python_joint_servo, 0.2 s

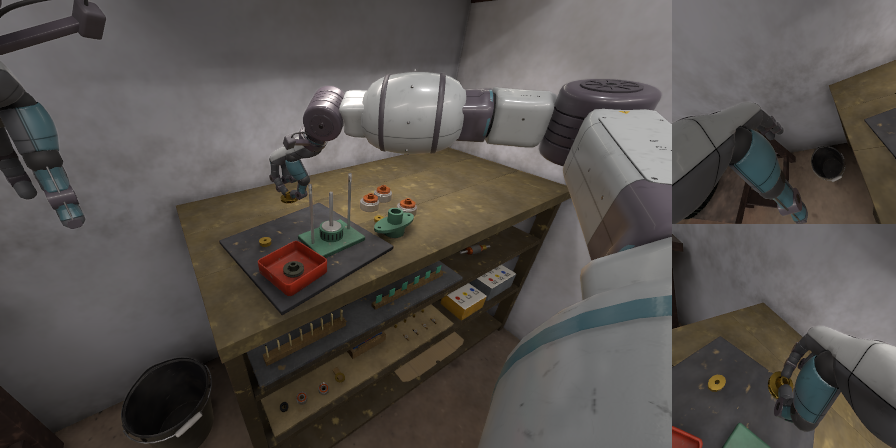R joints -13 101 49 104 76 -54 36, 750 -536 109, 3 0 -100, 99 -11 3, 3, tips 23 38 133, 29 69 135, 9 55 79. L joints 141 20 -80 103 70 -96 81, 722 -109 282, 0 0 -100, -100 0 0, 119, tips 22 14 152, 30 -130 154, 6 -130 154. Torso joints 277. Camera 234 -70 448, 52 -67 -53, -79 -61 0
right.servo_j([-0.228, 1.762, 0.854, 1.810, 1.319, -0.947, 0.621])
right.gripper.move(0.003)
right.move_thumb(0.023, 0.038, 0.133)
right.move_index(0.029, 0.069, 0.135)
right.move_middle(0.009, 0.055, 0.079)
left.servo_j([2.469, 0.346, -1.401, 1.802, 1.230, -1.683, 1.406])
left.gripper.move(0.119)
left.move_thumb(0.022, 0.014, 0.152)
left.move_index(0.030, -0.130, 0.154)
left.move_middle(0.006, -0.130, 0.154)
torso.move(0.277)

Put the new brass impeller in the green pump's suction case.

right.servo_j([-0.134, 1.693, 0.877, 1.878, 1.302, -1.084, 0.648])
right.gripper.move(0.000)
right.move_thumb(0.027, 0.055, 0.125)
right.move_index(0.031, 0.053, 0.125)
right.move_middle(0.009, 0.056, 0.078)
left.servo_j([2.469, 0.346, -1.401, 1.803, 1.229, -1.683, 1.407])
